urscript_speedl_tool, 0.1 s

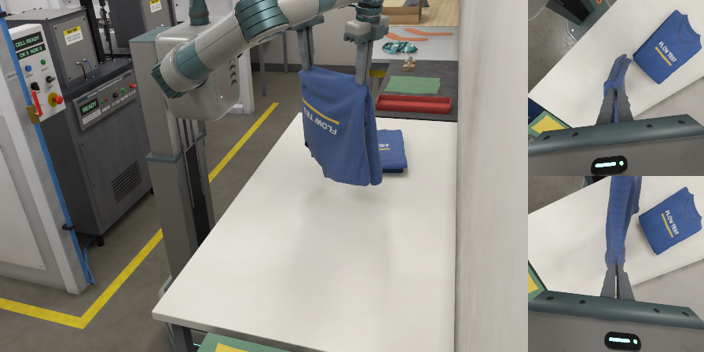R 243 433 1301, -6 99 8, 77 -1 64, 4. L 106 432 1465, 7 99 -8, 77 0 64, 7. Base. Camera 1687, -4 49 87, 100 7 0

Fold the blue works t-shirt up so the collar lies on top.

speedl(in_tool([0.021, -0.072, 0.005, -0.06, 0.03, 0.60]), a=5) # right
rq_move(255) # right
speedl(in_tool([0.020, 0.061, -0.005, 0.08, 0.03, 0.61]), a=5) # left
rq_move(241) # left
set_base([0.000, 0.000, 0.00])
